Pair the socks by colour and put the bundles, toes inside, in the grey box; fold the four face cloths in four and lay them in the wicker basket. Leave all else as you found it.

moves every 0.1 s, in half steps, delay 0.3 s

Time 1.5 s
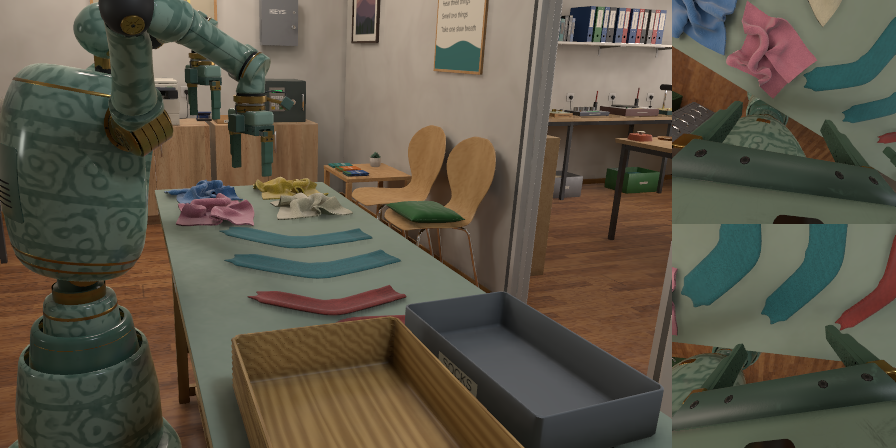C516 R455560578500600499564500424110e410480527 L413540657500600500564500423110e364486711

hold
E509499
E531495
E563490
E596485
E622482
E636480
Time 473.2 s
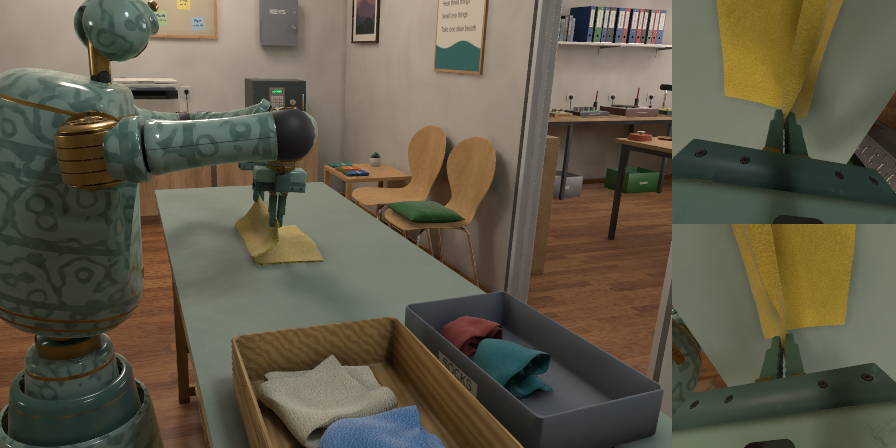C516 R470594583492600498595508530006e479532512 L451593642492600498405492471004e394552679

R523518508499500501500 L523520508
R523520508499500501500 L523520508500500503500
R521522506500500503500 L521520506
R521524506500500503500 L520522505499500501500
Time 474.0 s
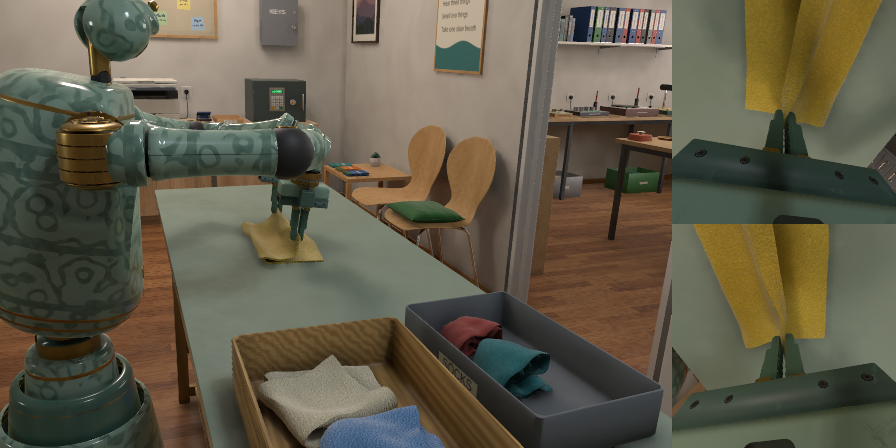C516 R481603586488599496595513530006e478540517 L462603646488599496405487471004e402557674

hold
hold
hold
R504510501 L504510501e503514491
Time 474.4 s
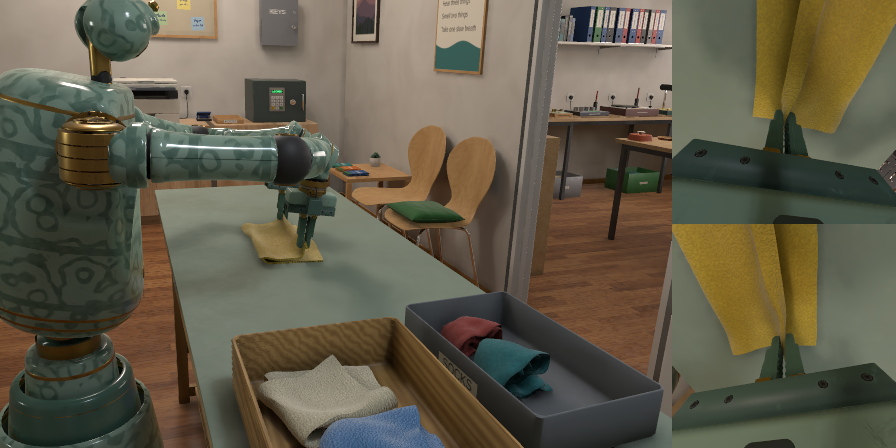C516 R483606587487599496594514530006e477542518 L465606646487599496405486471004e404559672

R509518503 L510518504
R509520503 L513520504
R509516503 L511516502500500500510
R506508503 L510508504500500500503
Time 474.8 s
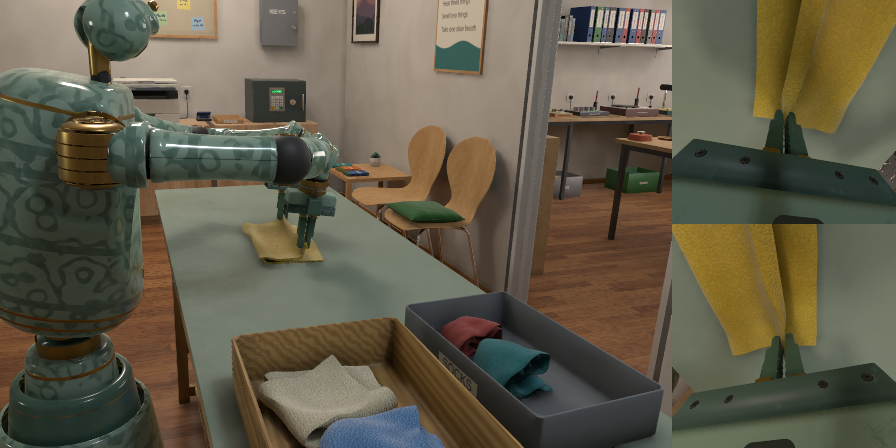C516 R483608587487599496595514529006e477544519 L465607647486599496405486471004e404561671

R506502503500500500509 L509502503
R509498503 L509498503501500499509
R509498503500502500509 L509496503501500499518
R507496501 L509496503
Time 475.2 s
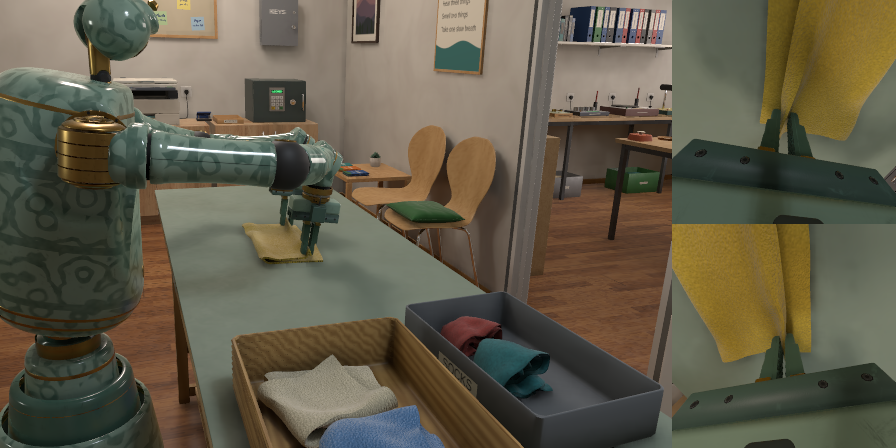C516 R485611588487599496594514530007e476545520 L468611648486599496406486471006e406562669

R507496501501500499508 L507496501500500500508
R506494503 L506494500500500497500
R504490501501500496504 L504490501501500496504
R504478501503500491500 L503478503503500494500
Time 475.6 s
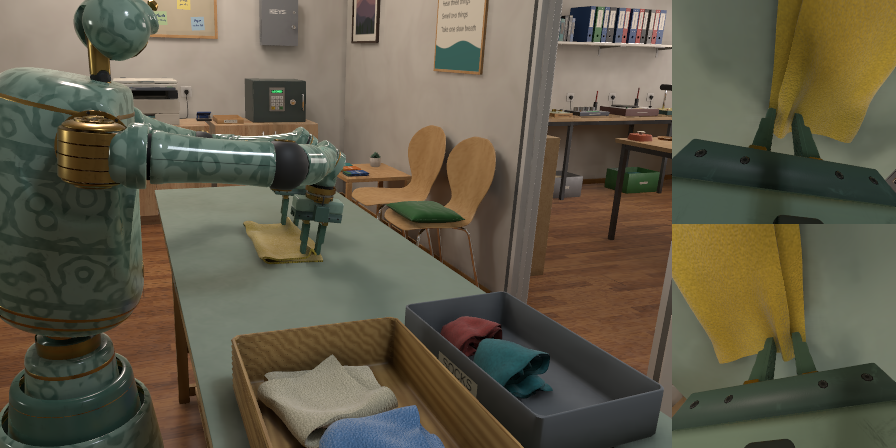C516 R487610588487599496595514529032e476545521 L470610648487599496405486471032e408562668

R503466500504500490504 L503464500504500490504
R503454500504500490500 L501454499502500489500
R501448501503500491500 L501450501502500489500
R500466500501500493500 L501466501
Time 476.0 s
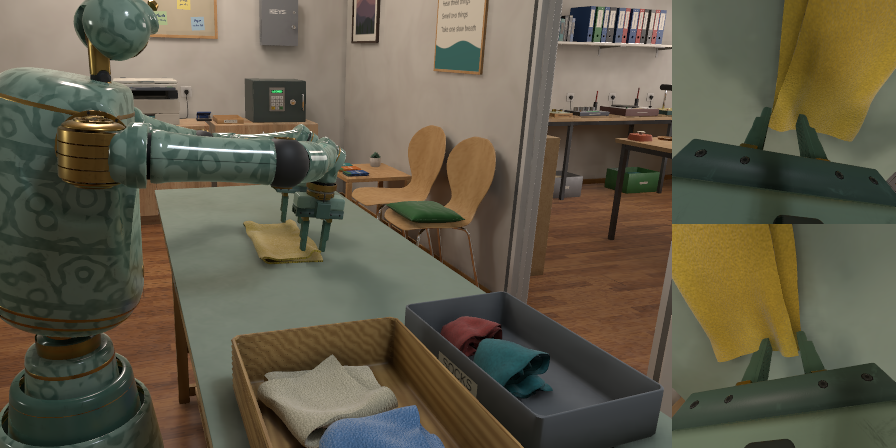C516 R489607589491600497595509529040e477542519 L471607649490600497405490471040e407560670

R499490499500500497500
hold
hold
R502486466500514500500 L498490479501486499500
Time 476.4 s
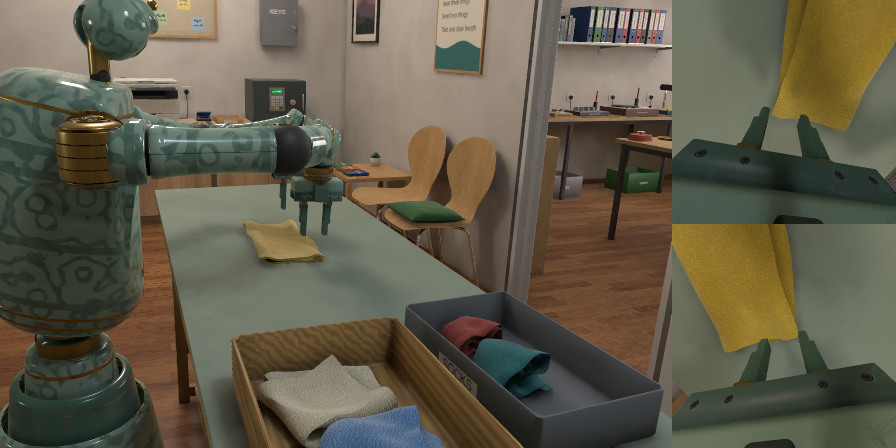C516 R489599589497600499596503529040e477538518 L472599649497600499405497470040e406557672

R505476433501528499500 L500482459503472497500
R506474421504534498500 L501480449504466496500
R506476423503534500500 L502484450504466496500
R506476429500534500500 L501488452503468497500
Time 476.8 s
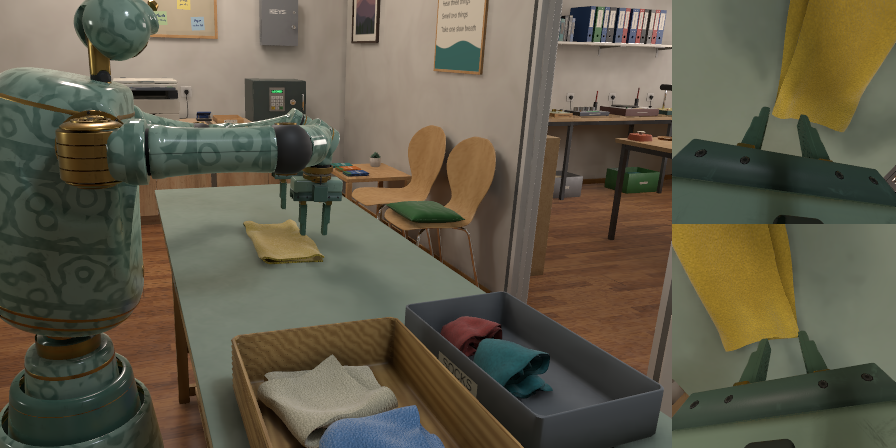C516 R489597584497600499597503522040e479535510 L472598646498600499407497463040e407555671

R504478430500534500500 L501488452501468496500
R503480432500532500500 L501488452501466496500
R505480433501532499500 L501490452503466497500
R505482436501534499500 L502492450503468497500
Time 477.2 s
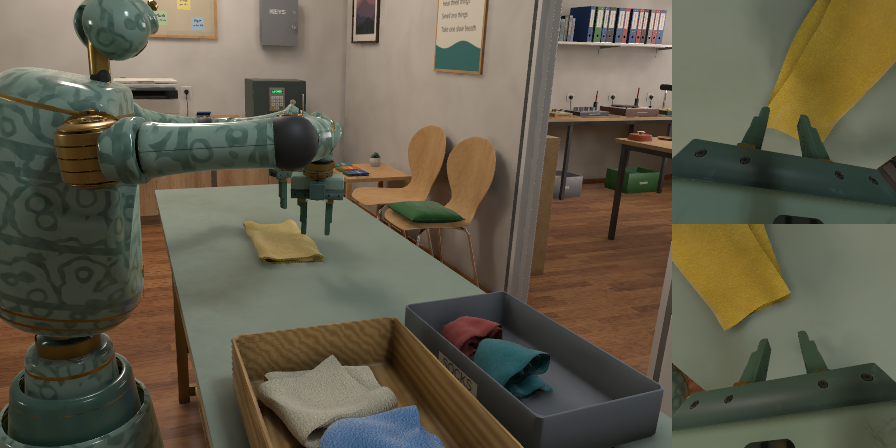C516 R491592568499600502600501497040e481530493 L472595635500600502419501441040e411551670

R503484438500534500500 L501494449501468496500e525492482
R502484442500534500500 L501496449501466496500
R502486445500534500500 L501498449503466497500
R502488448500534500500 L501498449504466498500
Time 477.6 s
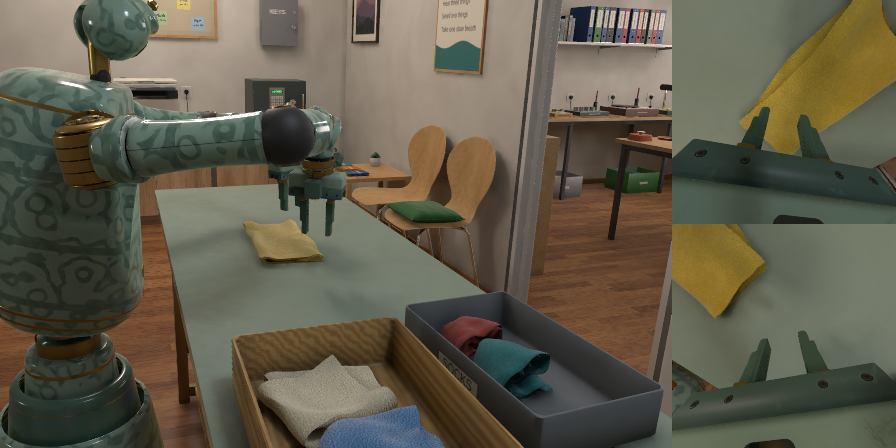C516 R492588554501600504596500472040e479526478 L473593624502600504437505423040e416548666

R502490450500532500500 L501500449504468498500
R503490453500532500500 L504504449504468498500
R503488453500534500500 L502506448503468500497
R503490453500534500500 L502504448501468499500
